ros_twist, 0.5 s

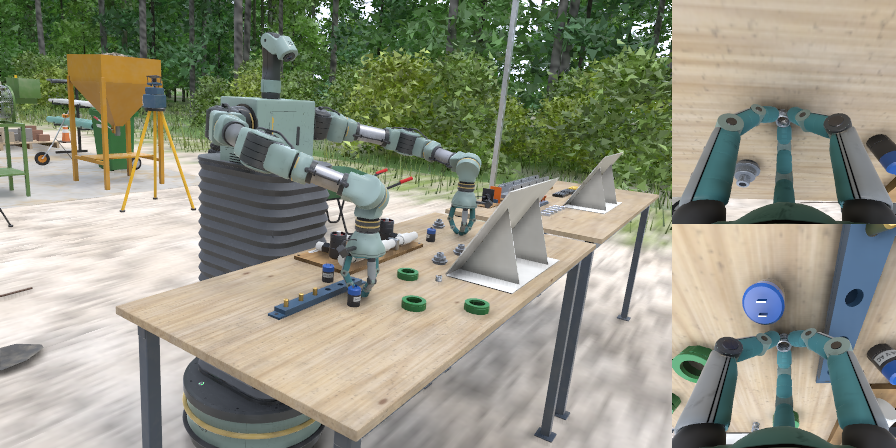R 618 -260 21, 0 -1 -100, -85 53 -1, 13, tips 0 -14 146, 12 7 145, -12 8 146. L 526 491 21, 0 0 -100, 54 -84 0, 12, tips 0 13 146, 13 -8 145, -12 -7 146. Base. Camera 1301 -1280 484, -59 77 -24, 79 62 6

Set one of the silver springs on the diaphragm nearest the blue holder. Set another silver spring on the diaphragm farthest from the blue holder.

right_twist: {linear: {x: -0.107, y: 0.088, z: 0.092}, angular: {x: 0.00, y: 0.00, z: 0.00}}
right_gripper: {position: 0.000}
right_thumb: {thumb_x: 0.000, thumb_y: 0.005, thumb_z: -0.001}
right_index: {index_x: -0.003, index_y: -0.001, index_z: -0.001}
right_middle: {middle_x: 0.003, middle_y: -0.002, middle_z: -0.002}
left_twist: {linear: {x: -0.051, y: -0.127, z: 0.083}, angular: {x: 0.00, y: 0.00, z: 0.00}}
left_gripper: {position: 0.000}
left_thumb: {thumb_x: 0.000, thumb_y: 0.000, thumb_z: 0.000}
left_index: {index_x: 0.004, index_y: -0.001, index_z: 0.003}
left_middle: {middle_x: -0.004, middle_y: -0.002, middle_z: 0.002}
cmd_vel: {linear: {x: 0.000, y: 0.000}, angular: {z: 0.000}}
